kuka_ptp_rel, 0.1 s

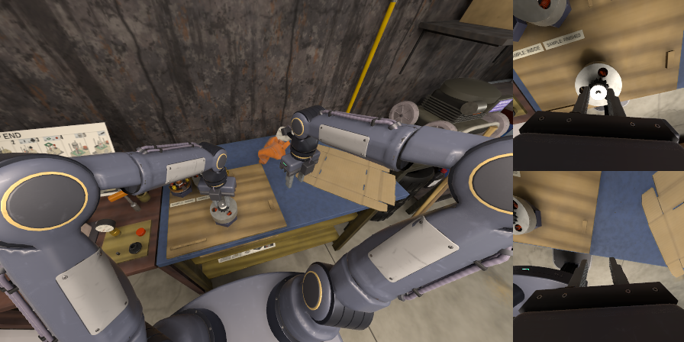R joints 19 5 28 107 -23 73 1, 375 -246 204, 0 0 -100, 26 -96 0, 40. L joints -35 36 -3 98 -18 59 24, 415 5 116, 0 0 -100, -34 -94 0, 31. Torso joints 504. Base. Camera 48 -22 666, 65 -18 -74, -27 -96 0

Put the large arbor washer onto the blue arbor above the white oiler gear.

L: GRIP(46.3)
